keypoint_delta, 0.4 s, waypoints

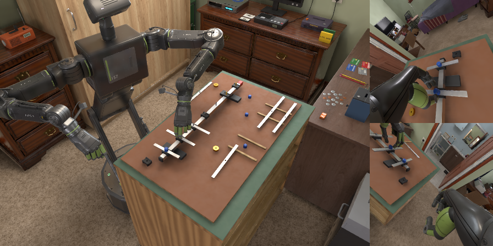R -383 915 757, 0 100 1, 89 0 -46, 15, tips 18 26 107, 17 68 107, 6 43 74, -10 40 66, -21 39 60. L -47 964 928, 0 100 0, 13 0 99, 22, tips 15 -28 125, 23 -65 126, 6 -65 125, -10 -41 62, -22 -40 56. Base. Camera 1926, -2 70 72, 100 3 0

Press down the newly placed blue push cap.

R500500501496499501504499497t500500501i500500500m500500500r500500499l501500500 L500499500499500495501500504t500496500i500503499m500502500r500500503l500500503 B500500500
